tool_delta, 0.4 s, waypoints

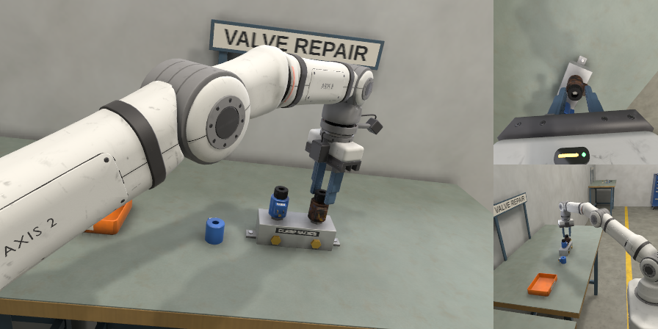R 195 325 672, -1 100 0, 47 1 -88, 36. Base. Camera 443, 5 38 92, 99 -12 0

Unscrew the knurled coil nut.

R501499500500501590500 B500500500
